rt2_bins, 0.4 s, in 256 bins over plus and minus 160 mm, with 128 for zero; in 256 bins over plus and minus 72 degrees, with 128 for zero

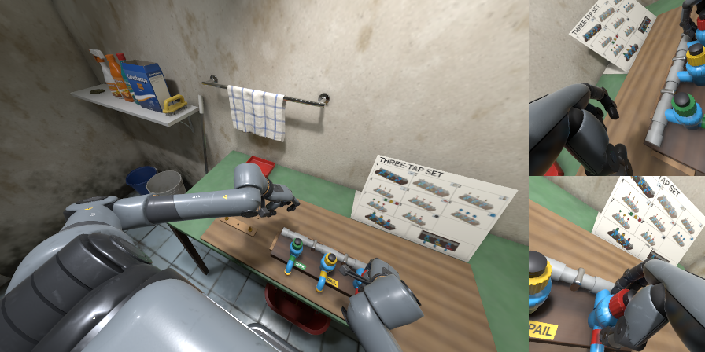R 415 -152 103, 1 1 -100, 96 -29 0, 49, tips 16 14 124, 26 79 125, 6 79 125, -13 40 67. L 465 163 179, 1 0 -100, -81 58 0, 22, tips 17 -20 108, 26 -73 109, 6 -44 75, -13 -40 66. Base. Camera 121 40 701, 63 35 -69, 48 -88 0

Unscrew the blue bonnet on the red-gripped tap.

0 127 129 128 128 129 74 125 128 128 128 128 128 128 128 128 128 128 128 128 128 128 128 128 128 128 197 128 128 128 128 128 128 128 128 128 128 128 128 128 128 128
